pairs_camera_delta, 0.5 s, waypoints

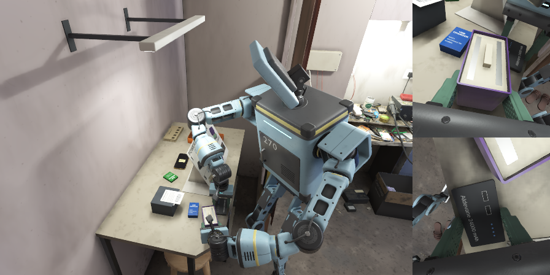R 75 337 1224, 2 84 54, -99 -6 14, 59. L 20 393 1096, -13 -5 99, 99 -8 13, 59. Base. Camera 973, -1 -84 -55

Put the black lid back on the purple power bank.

R: position x=+0 y=-72 z=-45 rotation rx=-0.3 ry=-0.9 rz=-0.3 grip=-9 | L: position x=+0 y=+0 z=+0 rotation rx=+0.1 ry=+0.0 rz=+0.1 grip=-9 | base forward=+0 left=+0 turn_left=+0.0
